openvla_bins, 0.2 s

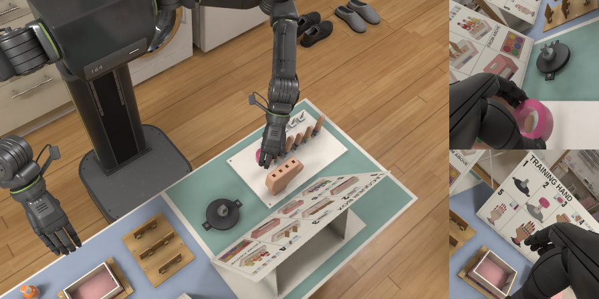R -343 168 865, -4 53 85, 62 68 -39, 81, tips 13 -10 103, 18 89 104, 3 90 105, -11 90 102, -24 88 86. L 117 18 1152, -3 53 85, 18 -83 53, 46, tips 13 -9 104, 20 -67 105, 5 -68 105, -8 -33 50, -18 -33 45. Base. Camera 1880, 4 -53 -85

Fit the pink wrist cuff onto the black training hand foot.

128 128 128 128 128 128 255 128 128 128 128 128 128 128 128 128 128 128 128 128 128 128 122 125 120 129 116 108 99 128 128 128 128 128 128 128 128 128 128 128 127 128 127 127 128 128 128
